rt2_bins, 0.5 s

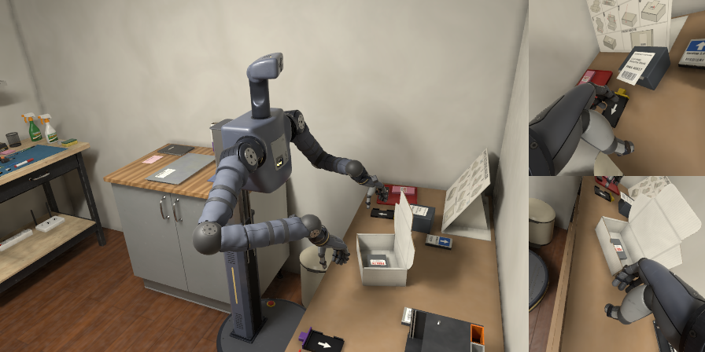R 388 -218 955, -1 0 -100, 45 89 0, 35, tips 15 22 125, 21 72 125, 4 72 126, -12 72 121, -28 75 109. L 436 311 925, 7 0 -100, -56 -83 -4, 80, tips 15 1 124, 21 -94 125, 4 -94 125, -12 -94 121, -28 -95 107. Base. Camera 730 -1289 1789, -43 81 -41, 89 44 -7

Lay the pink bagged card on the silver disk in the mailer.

0 128 128 128 128 128 128 163 128 128 128 128 128 128 128 128 128 128 128 128 128 128 128 145 221 123 124 125 181 45 128 128 128 128 128 128 128 128 128 128 128 128 128 128 128 128 128 128
